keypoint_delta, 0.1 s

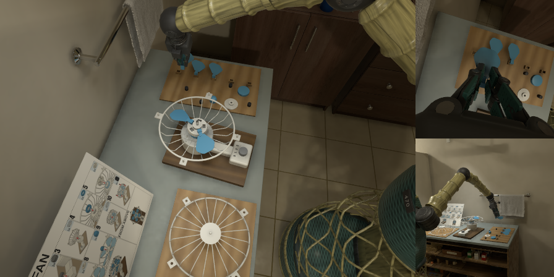R -63 762 795, 7 94 34, 98 0 -21, 13. Base. Camera 939, 3 86 50, 100 -4 0

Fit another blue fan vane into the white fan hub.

R511476451517499500492499505 B500500500
